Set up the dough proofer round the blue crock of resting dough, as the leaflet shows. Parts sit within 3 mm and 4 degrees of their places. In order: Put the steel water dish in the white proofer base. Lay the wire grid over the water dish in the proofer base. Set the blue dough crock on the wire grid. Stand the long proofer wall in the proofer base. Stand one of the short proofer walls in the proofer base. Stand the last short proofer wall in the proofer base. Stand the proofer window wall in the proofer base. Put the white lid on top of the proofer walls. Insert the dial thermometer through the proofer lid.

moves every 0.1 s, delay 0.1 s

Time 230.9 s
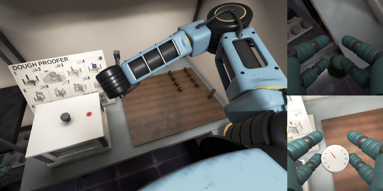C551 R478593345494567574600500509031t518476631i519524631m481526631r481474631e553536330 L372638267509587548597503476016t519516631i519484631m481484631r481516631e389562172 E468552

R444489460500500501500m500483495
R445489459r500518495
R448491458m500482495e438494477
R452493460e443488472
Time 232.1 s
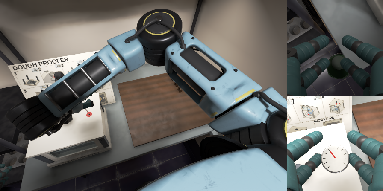C551 R445592321494566574600500508031t518476631i519524631m481526631r481474631e512536318 L372638267509587548597503476016t519516631i519484631m481484631r481516631e390563172 E468552

Rm500479493r500521493
R502501499499500500500
R502502498498500499500m500478493r500522493
R502504498497500499500
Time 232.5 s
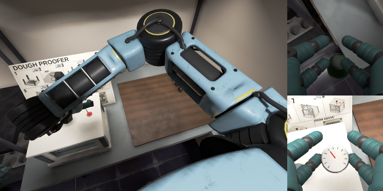C551 R445593320494567574600500509031t518476631i519524631m481526631r481474631e512536318 L372638267509587548597503476016t519516631i519484631m481484631r481516631e390563172 E468552

R502506498
R502508499
R502510499m500477492r500523492
R502510499
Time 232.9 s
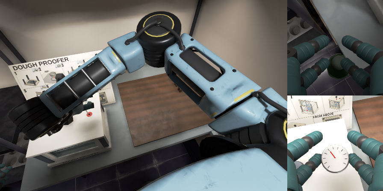C551 R445595320494569573600499509031t518476631i519524631m481526631r481474631e512537318 L372638267509587548597503476016t519516631i519484631m481484631r481516631e390563172 E468552

R502509499r500524492
R502509500
Rm500476492r500524492
hold
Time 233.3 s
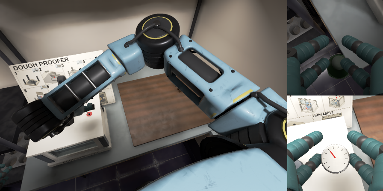C551 R445597320494568573600500508031t518476631i519524631m481526631r481474631e511538319 L372638268509587549597503476016t519516631i519484631m481484631r481516631e389563173 E468552

hold
Rm500475492r500525492
hold
R502501500r500525491
